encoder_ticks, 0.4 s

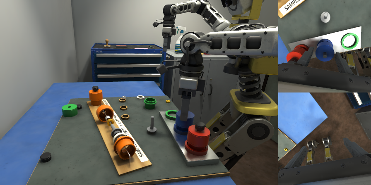R joints 137 38 -123 110 -56 79 -122, 391 -157 1045, 0 0 -100, 0 -100 0, 110. L joints 74 113 -78 135 93 -84 22, 228 413 919, 0 0 -100, 0 -100 0, 65. Torso joints 371. Base. Camera 218 941 1170, 28 -89 -35, -95 -30 3
3605,2475,653,3295,1409,2948,662,110,2894,3338,1165,3585,3105,1091,2303,65,371,0,0,2048

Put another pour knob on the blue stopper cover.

3605,2475,653,3295,1408,2947,662,110,2911,3256,1227,3428,3113,1059,2309,38,371,0,0,2048
